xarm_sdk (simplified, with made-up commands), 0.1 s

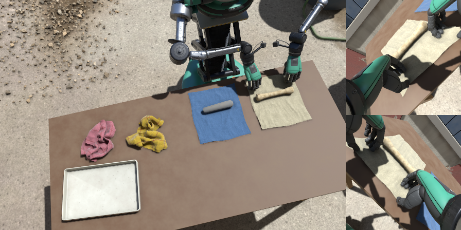R 436 56 815, 1 0 -100, 97 26 1, 36, tips 14 21 124, 21 72 126, 4 72 125, -13 73 121, -27 75 109. L 447 235 814, 0 -1 -100, -96 27 0, 28, tips 15 -27 124, 21 -70 125, 4 -70 125, -13 -66 121, -28 -68 110. Base. Camera 1146 -445 2154, -42 3 -91, 21 97 -7
right.set_servo_cartesian([435.7, 55.5, 814.9, 179.6, 0.0, 104.8])
right.set_gripper_position(316)
right.move_thumb(14.5, 21.4, 124.4)
right.move_index(20.8, 72.1, 125.6)
right.move_middle(4.0, 72.1, 125.4)
right.move_ring(-12.5, 72.8, 121.5)
right.move_little(-27.4, 74.9, 109.2)
left.set_servo_cartesian([446.7, 234.9, 814.5, -179.8, -0.2, -105.8])
left.set_gripper_position(250)
left.move_thumb(15.3, -26.9, 123.7)
left.move_index(20.8, -69.8, 125.1)
left.move_middle(4.2, -70.5, 125.0)
left.move_ring(-12.7, -66.3, 121.3)
left.move_little(-27.7, -68.4, 109.5)
base.move(0.0, 0.0, 0.0)

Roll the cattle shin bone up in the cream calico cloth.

right.set_servo_cartesian([437.3, 55.5, 812.6, 179.6, 0.1, 104.8])
right.set_gripper_position(231)
right.move_thumb(15.5, 26.4, 124.4)
right.move_index(20.8, 66.1, 125.6)
right.move_middle(4.0, 67.1, 125.4)
right.move_ring(-12.5, 67.8, 121.5)
right.move_little(-27.4, 69.9, 109.2)
left.set_servo_cartesian([446.2, 235.5, 811.1, -180.2, -0.3, -105.7])
left.set_gripper_position(150)
left.move_thumb(15.8, -36.9, 121.2)
left.move_index(20.8, -62.3, 123.5)
left.move_middle(4.2, -66.0, 124.0)
left.move_ring(-12.7, -65.5, 121.3)
left.move_little(-27.7, -66.6, 109.5)
base.move(0.2, -0.2, 0.0)
